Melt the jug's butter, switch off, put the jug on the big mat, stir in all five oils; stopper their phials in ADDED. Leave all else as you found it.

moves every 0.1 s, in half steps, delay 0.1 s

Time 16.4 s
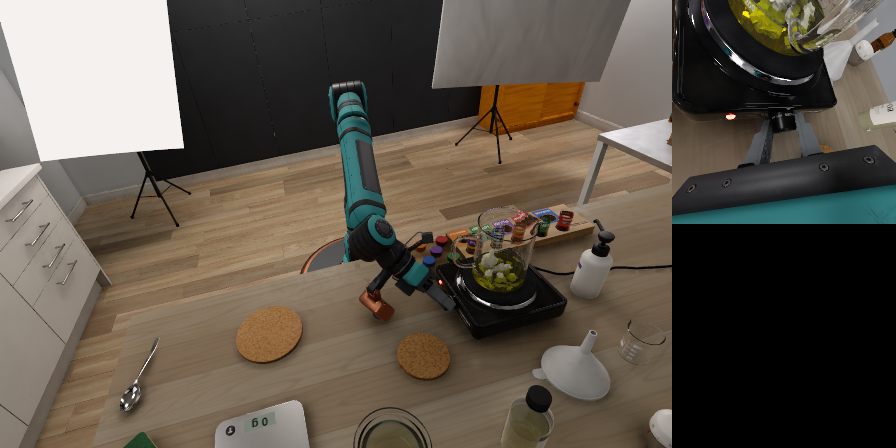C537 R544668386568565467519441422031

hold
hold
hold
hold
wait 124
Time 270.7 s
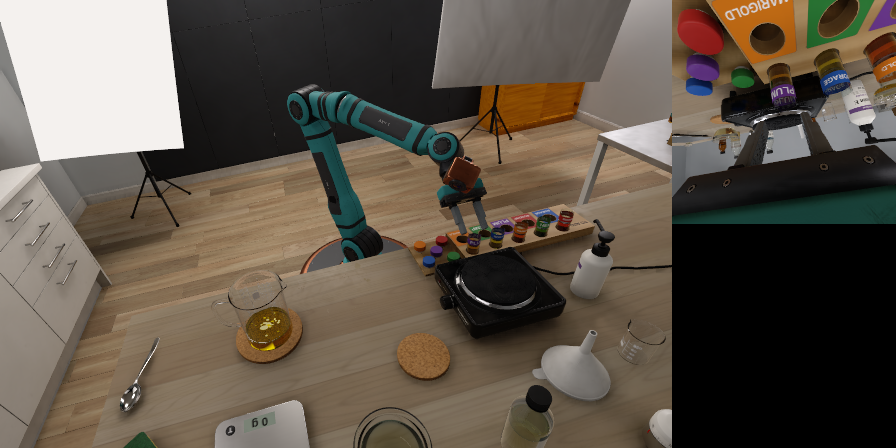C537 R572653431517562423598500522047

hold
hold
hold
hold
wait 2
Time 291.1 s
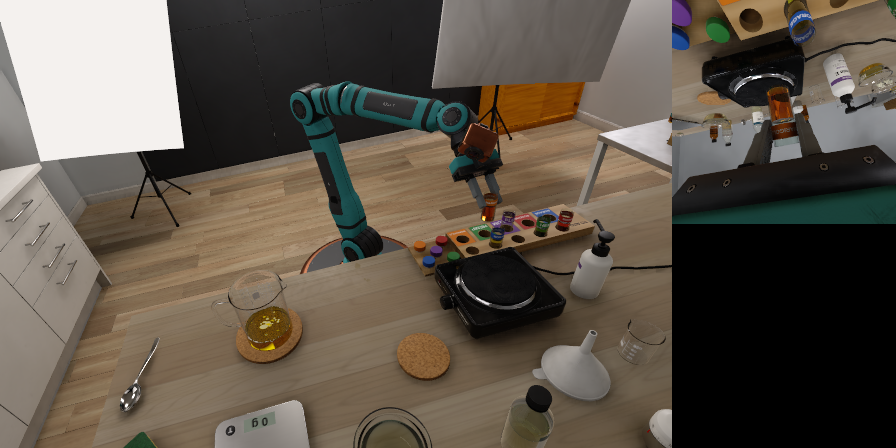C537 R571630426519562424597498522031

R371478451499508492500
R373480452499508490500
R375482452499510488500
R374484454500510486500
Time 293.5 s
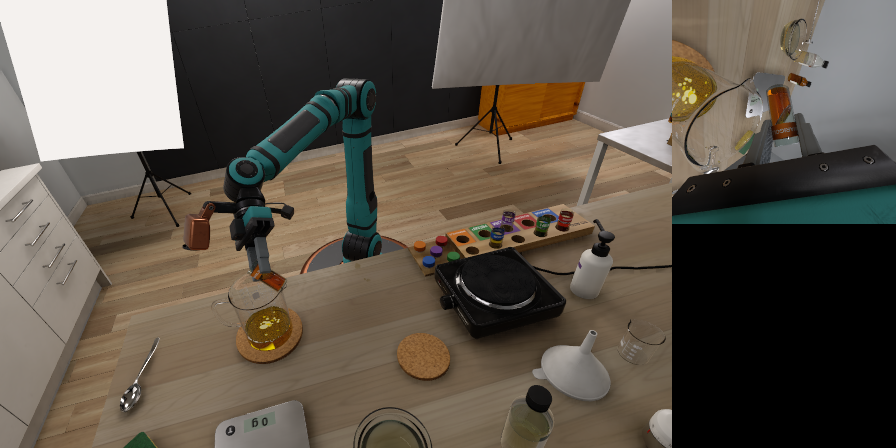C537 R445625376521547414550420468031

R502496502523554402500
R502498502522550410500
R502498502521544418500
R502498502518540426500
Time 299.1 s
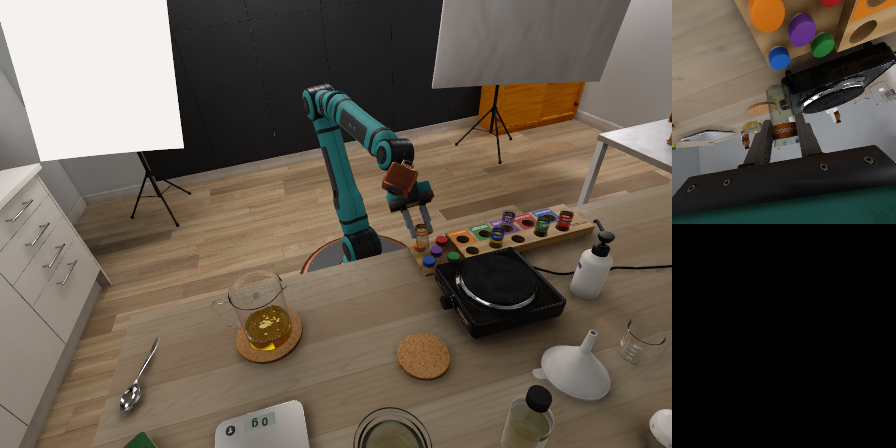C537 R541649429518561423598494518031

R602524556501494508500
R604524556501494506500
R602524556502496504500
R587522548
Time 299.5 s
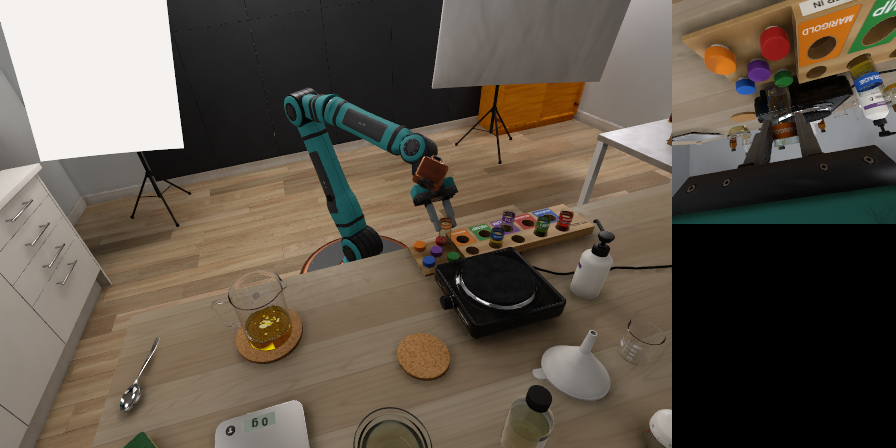C537 R558653438518561423598499522031

R566516536
R538510520
R517502510
hold
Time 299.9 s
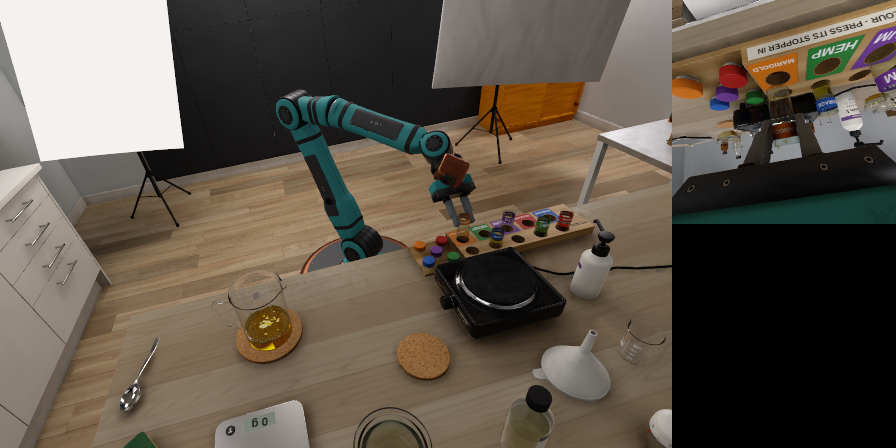C537 R569656444518561423597500523031

hold
hold
R500500500500500502500
hold
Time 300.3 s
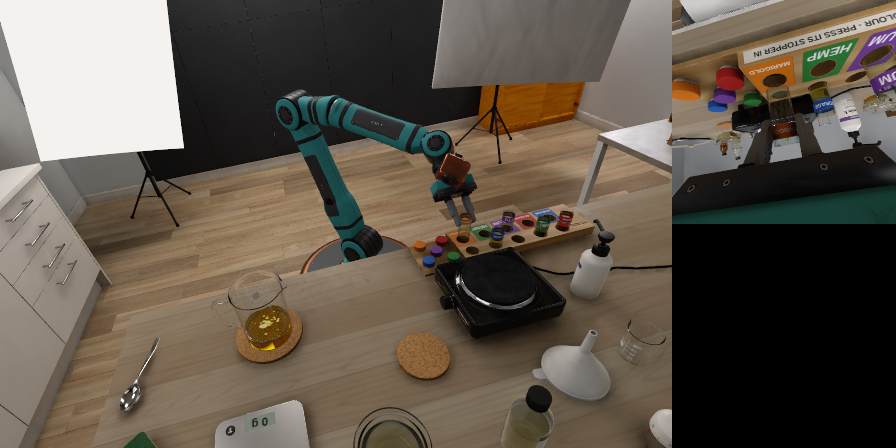C537 R569656444518561423597499523031

hold
R500498502
hold
hold
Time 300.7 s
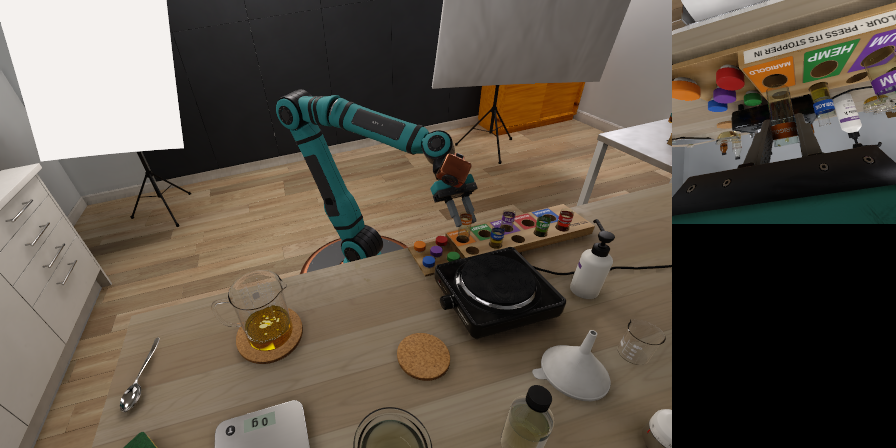C537 R569656444518562423597500523031

hold
hold
hold
hold
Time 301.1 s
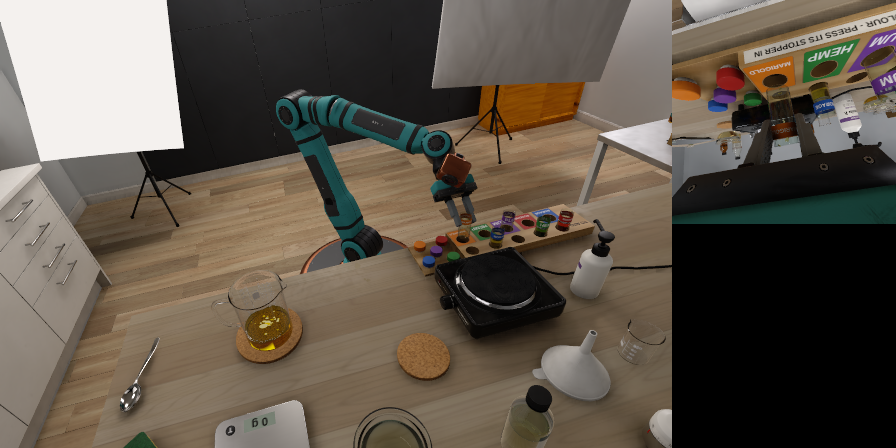C537 R569656444518562423597500523031

hold
hold
hold
hold
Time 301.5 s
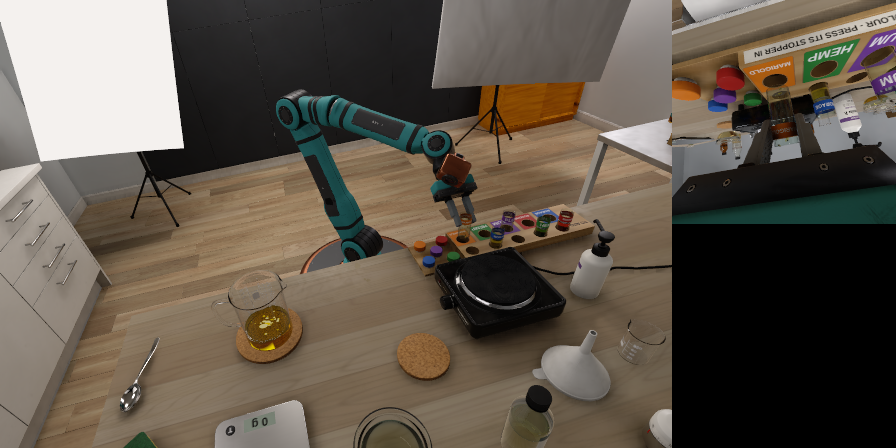C537 R569656444518562423597500523031

R500508504
R497518506
R497526506
R498528504
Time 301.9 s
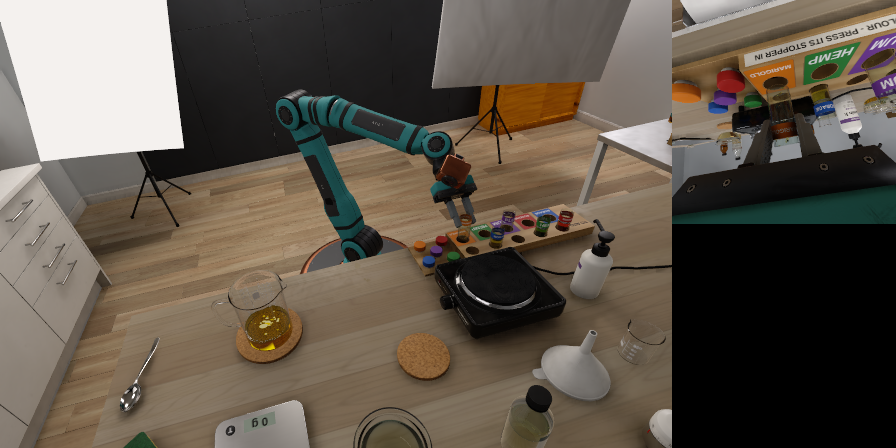C537 R569658445518562423597500523031

R500528502
R500528502
R500518502
hold
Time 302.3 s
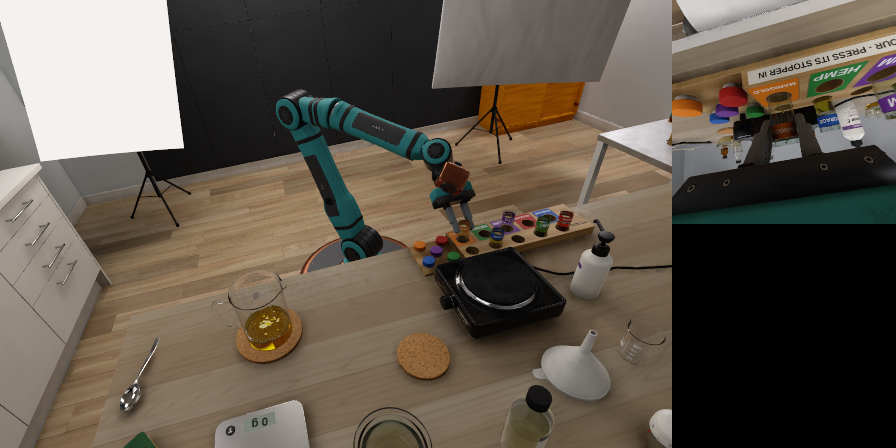C537 R569663445518562423597500523031

hold
hold
hold
hold
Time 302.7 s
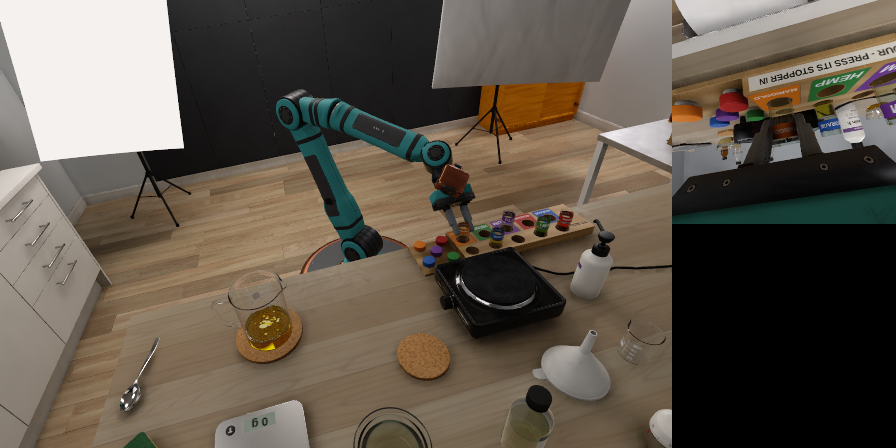C537 R569664445518562423597500523031

hold
R500498502500500500515
hold
hold
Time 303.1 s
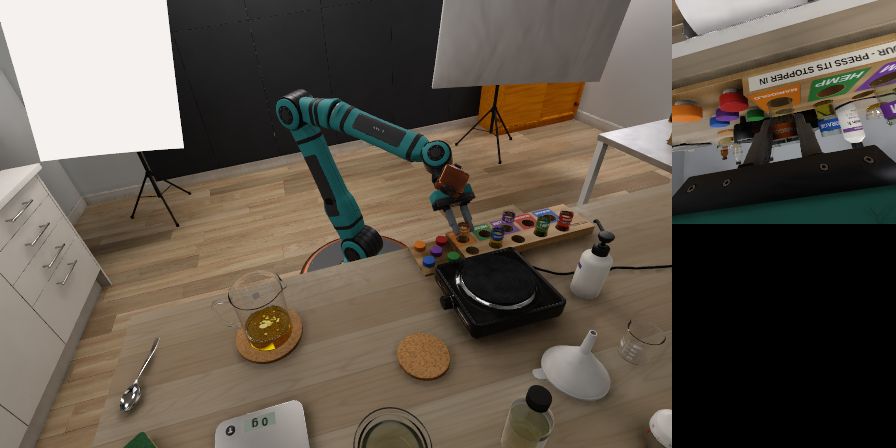C537 R569664445518562423597500523034

hold
hold
R500488500
R500472500
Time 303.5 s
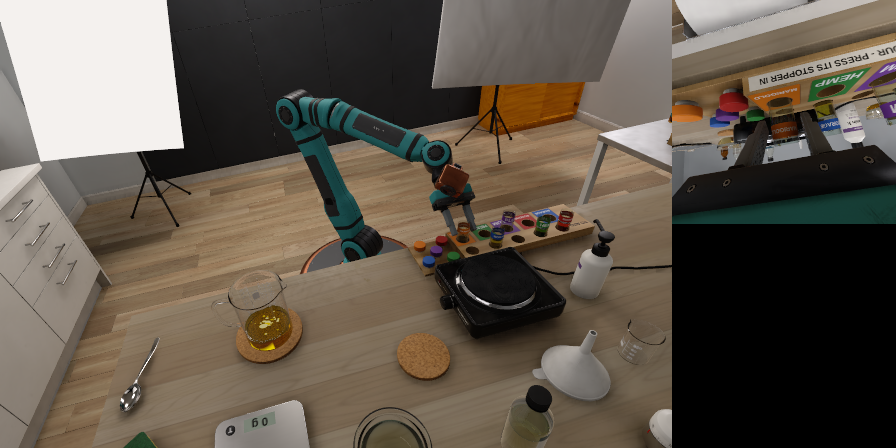C537 R569664445518562423597500523046

R504444500
R508420499
R534426488
R563450473
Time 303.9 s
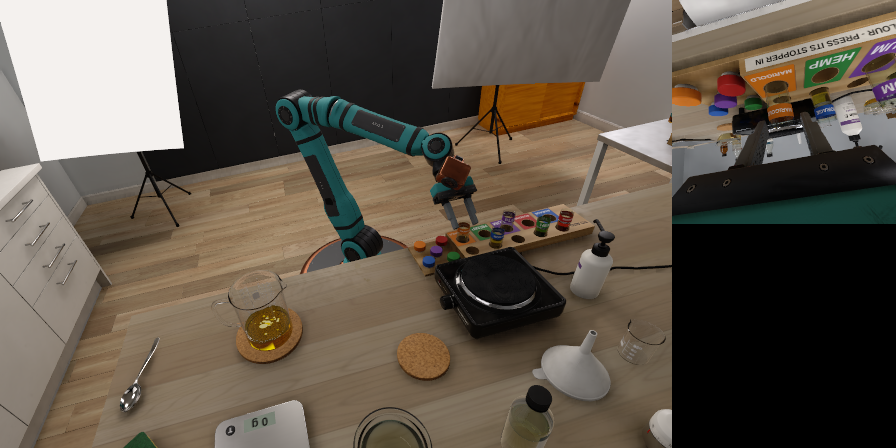C537 R570654444518562423597500523046

R589482460
R595498456
R576512466
R546520481
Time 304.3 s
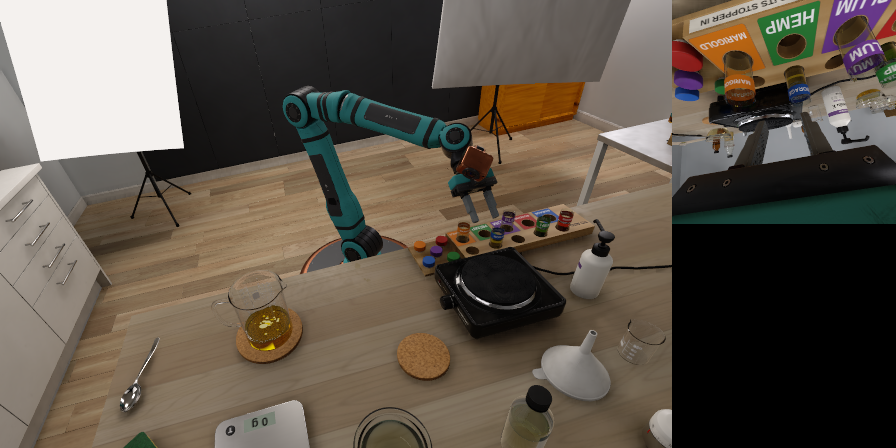C537 R584651438517562424597500523046

R521518492
hold
hold
hold
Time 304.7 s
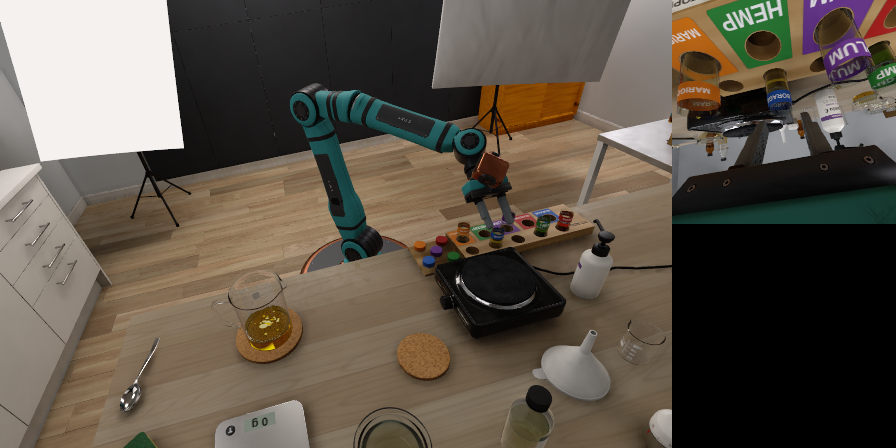C537 R589654436518562423597500523046

hold
hold
hold
hold
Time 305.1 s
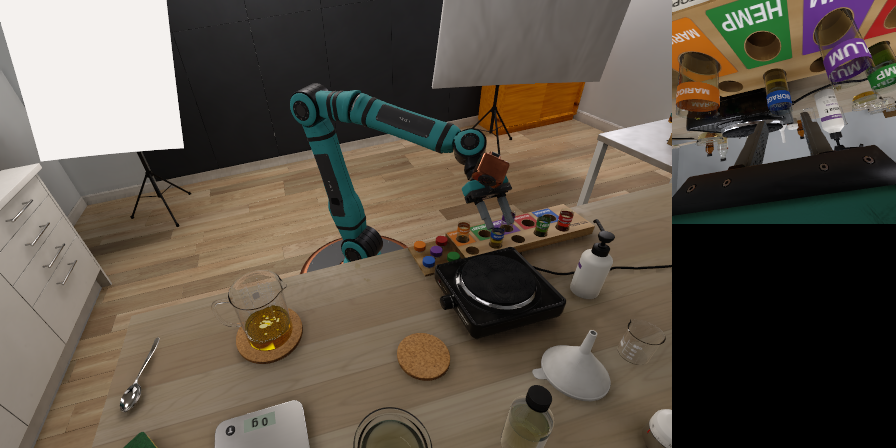C537 R589654436518562423597500523046

hold
R498508502
R498520502
R498536502
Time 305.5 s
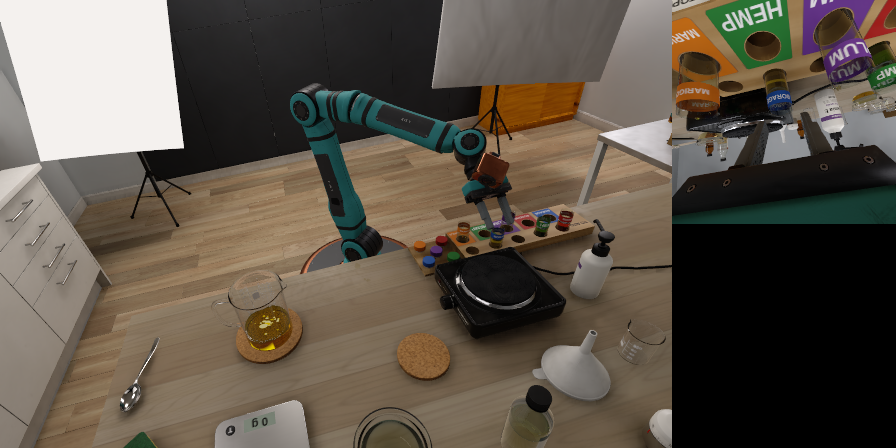C537 R589655436518562423597500523046

R498546502
R498544502
R500534502
R500520502
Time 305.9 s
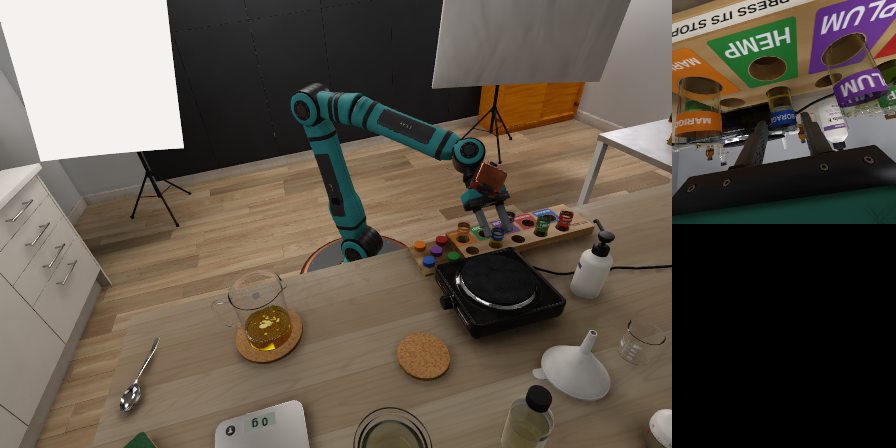C537 R588662436518562423597500523046

hold
hold
R498498502500500500460
R498498502500500500460
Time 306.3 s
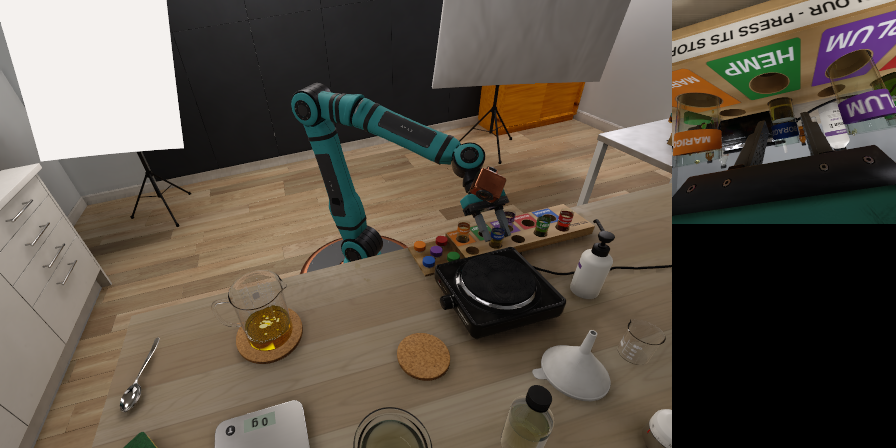C537 R588664436518562423597500523046

R500498502500500500460
hold
R500494502
R498476502
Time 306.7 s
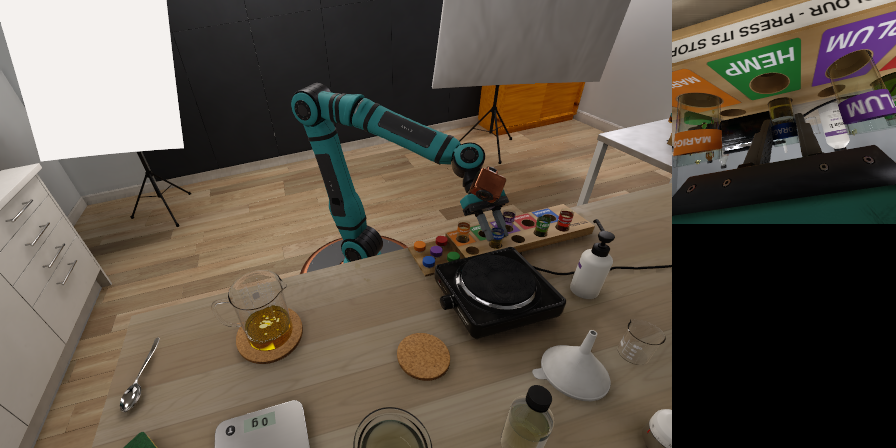C537 R589664436518562423597500523031

R494456499
R467438488
R436436477
R402442463498500498500
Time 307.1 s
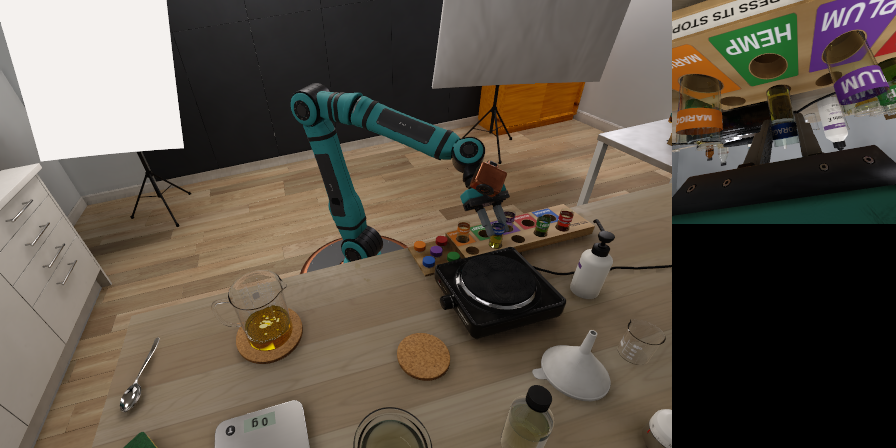C537 R586657434518562424597500523031

R384456457498502496500
R377466452499504494500
R373470450499506494500
R373470450499506492500
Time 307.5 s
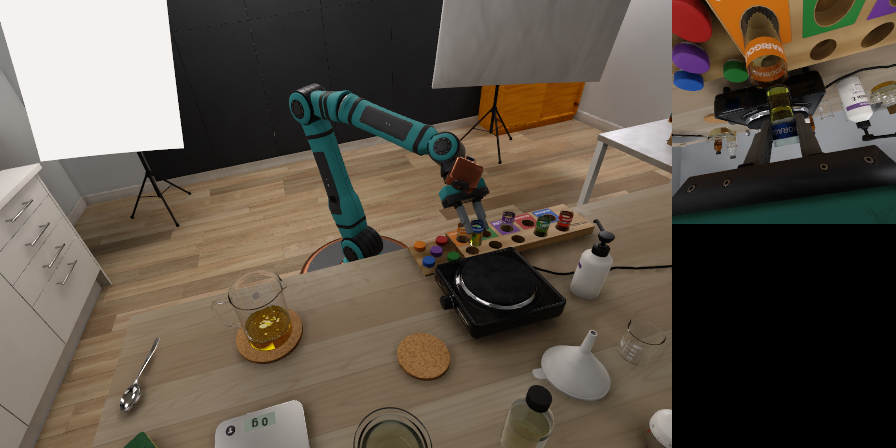C537 R566650427519561423597497522031

R373470450499508492500
R375470452499510490500
R377470450499510488500
R379470450500510486500
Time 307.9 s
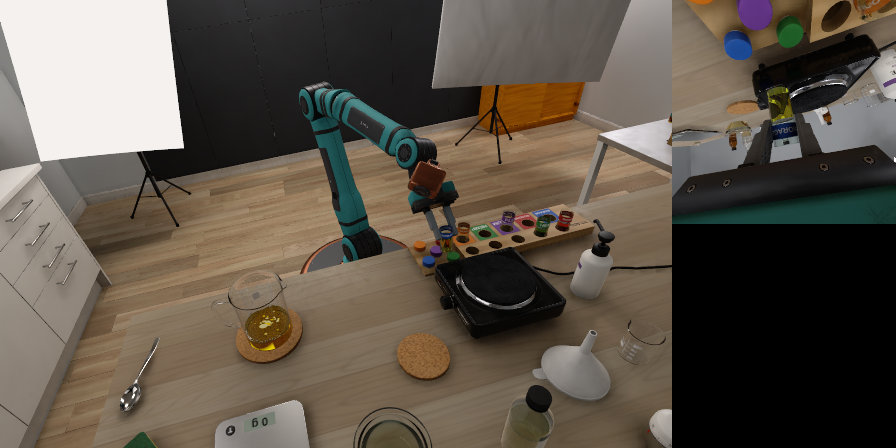C537 R545645418520560423598491518031

R379470450500512484500
R377470450500514482500
R373470450500516480500
R373470448500516478500
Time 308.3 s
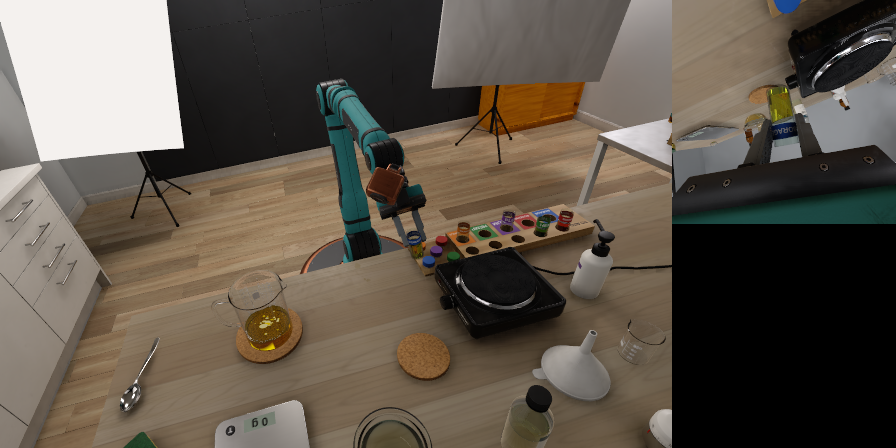C537 R524640409521559422597481512031

R371472447501516476500
R373470448501518474500
R371470447501520472500
R373470448501522470500
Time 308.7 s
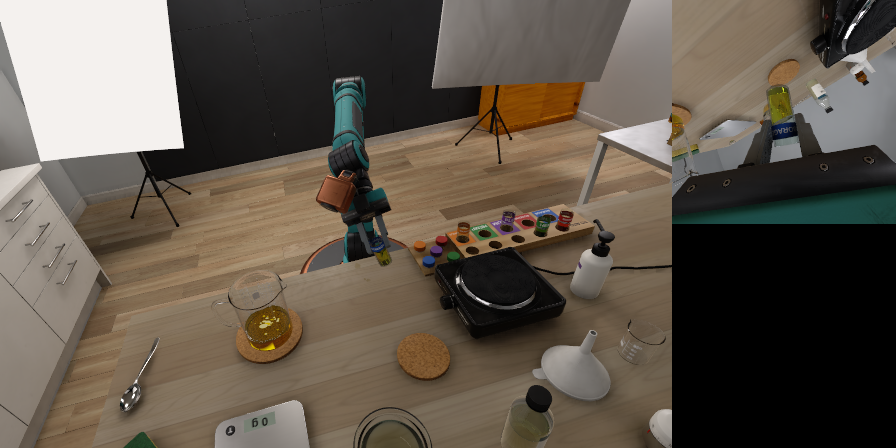C537 R502635400522556420594466502031

R371472447502522468500
R373470448502522466500
R373470448502524464500
R373468450502524464500
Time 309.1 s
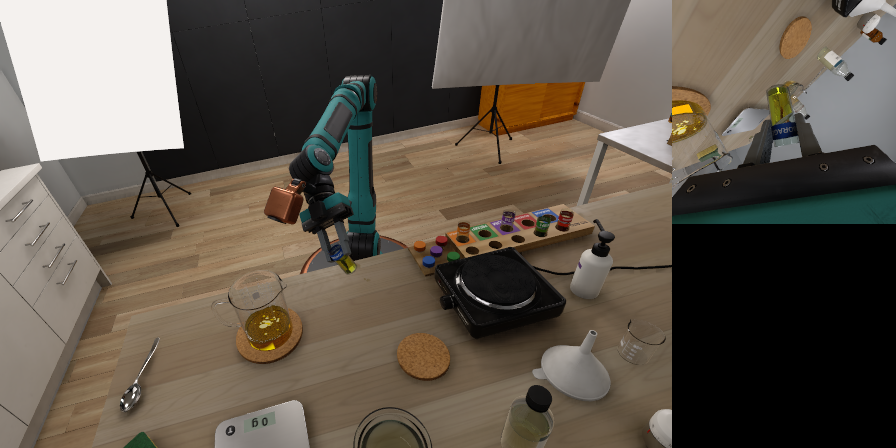C537 R480630391522553418585449490031

R373470450502526464500
R373470450502526464500
R375472450502524464500
R398484458501520470500
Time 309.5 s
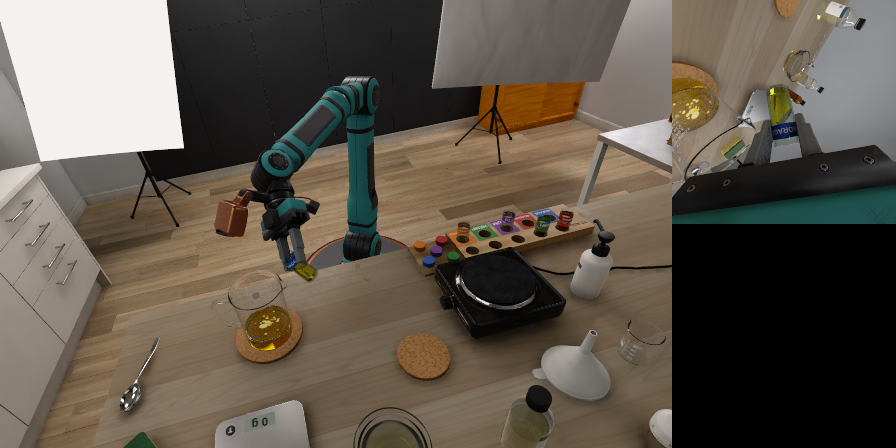C537 R457625381521549416569432477031

R427502470501516476500
R463508486507526456500
R484504496516542427500
R498498502522552408500
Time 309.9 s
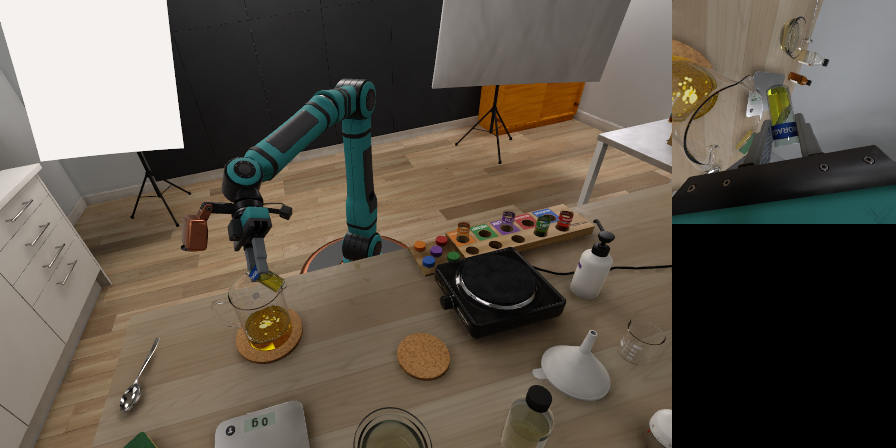C537 R445625376521547414548419467031

R502498502523554404500
R502498502522548412500
R502498502519544420500
R502496502518540426500
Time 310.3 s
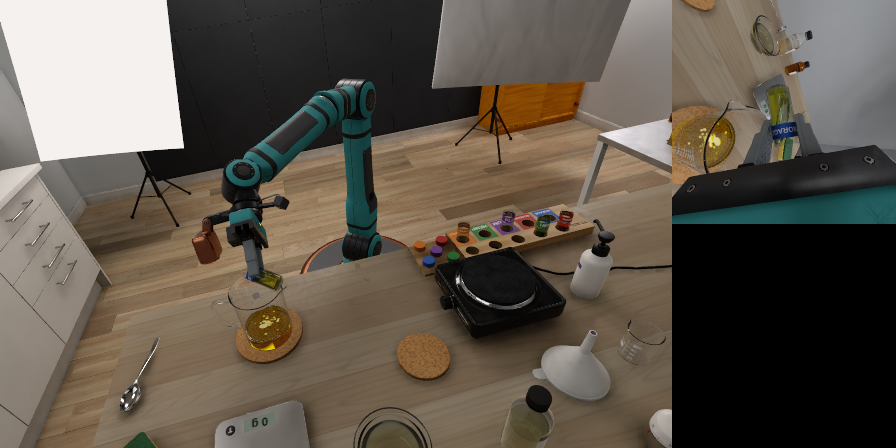C537 R445625376520547414486414450031

R502498502516538429500
R502496504516536431500
R502498504516536433500
R502496504515534437500
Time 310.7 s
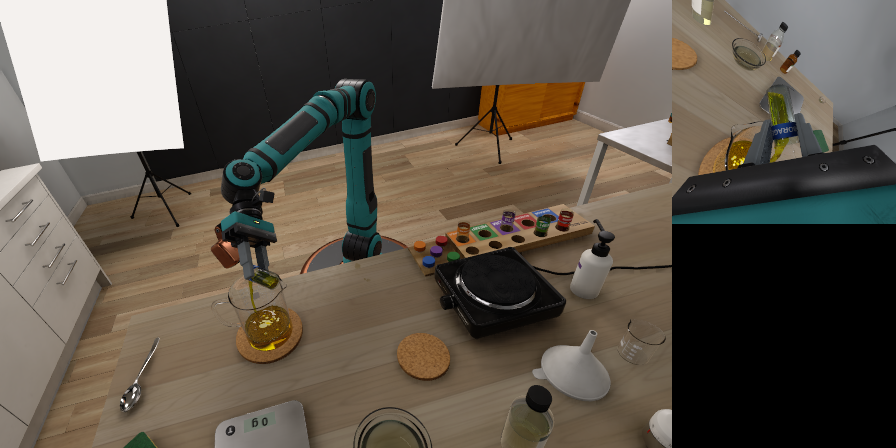C537 R445625376520547414446432450031

R502496502515532439500
R502496502514530443500
R502498502512528447500
R502498502508520463500
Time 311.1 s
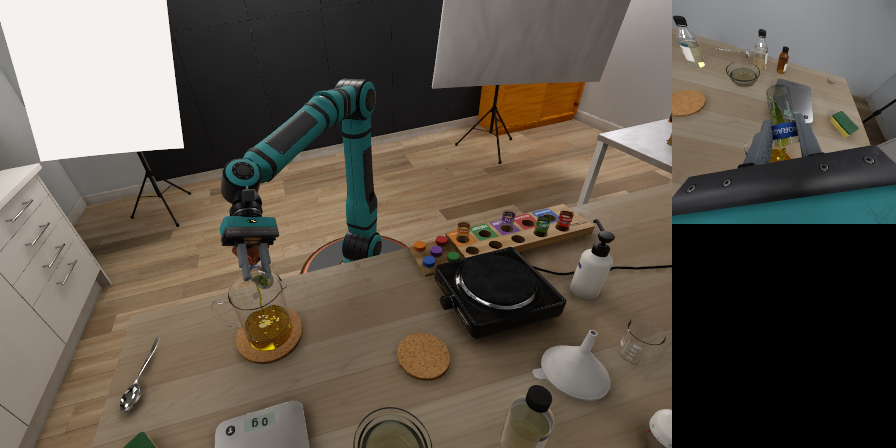C537 R445625376520547414414467461031

hold
hold
hold
hold
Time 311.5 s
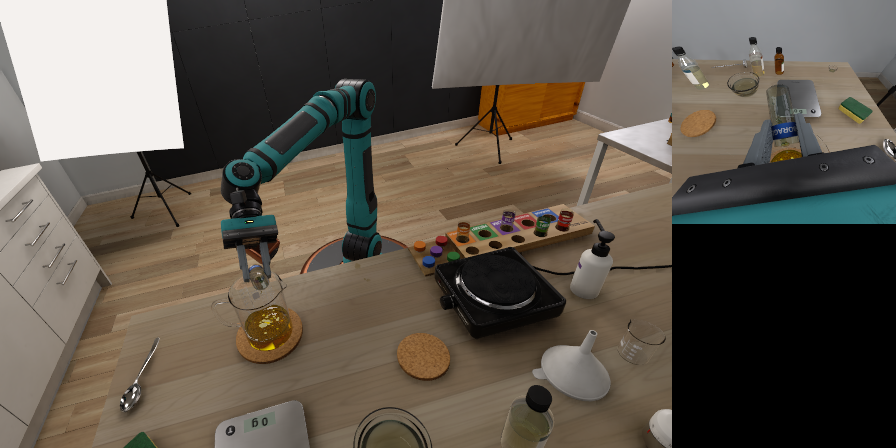C537 R445625376521547414408479466031

hold
hold
R504496504
R506496505
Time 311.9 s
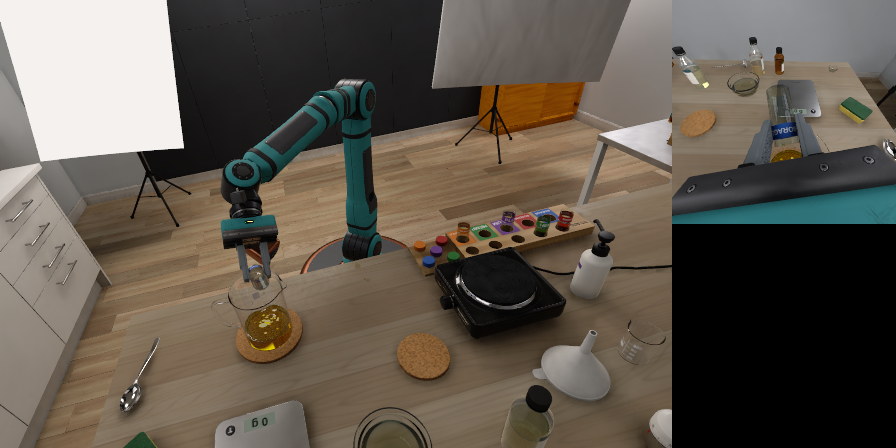C537 R445625376521547414408479466031

hold
hold
hold
hold
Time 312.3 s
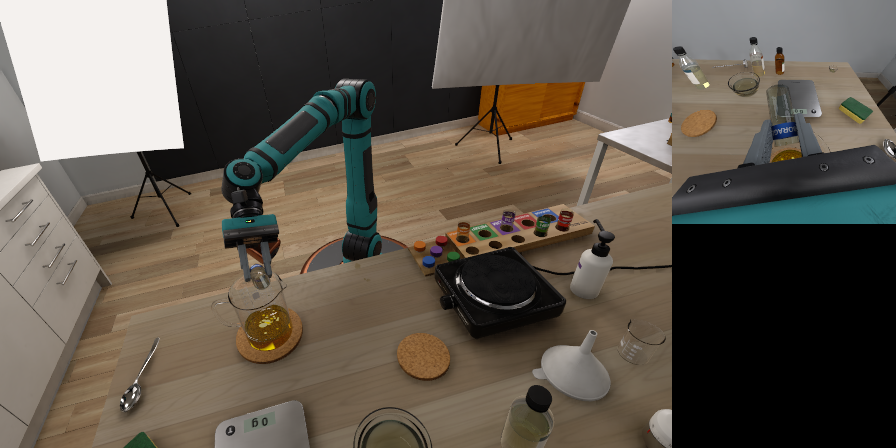C537 R445625376520547414408479466031

hold
hold
hold
hold
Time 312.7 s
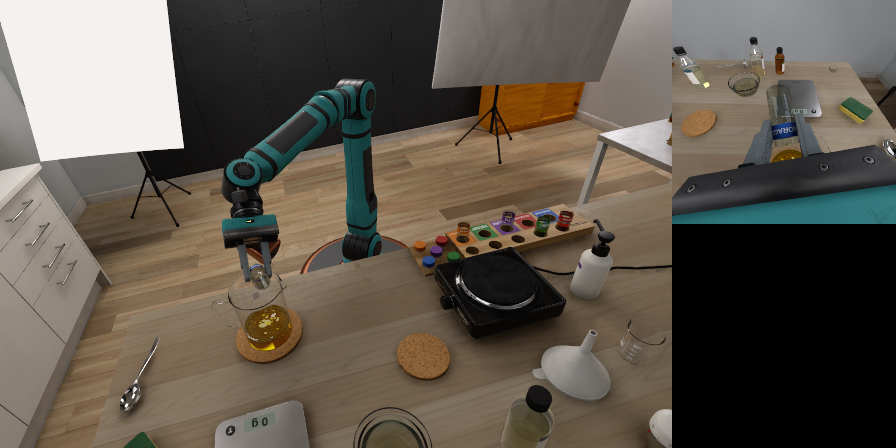C537 R445625376520547414408479466031

hold
hold
hold
R502496502490480539500
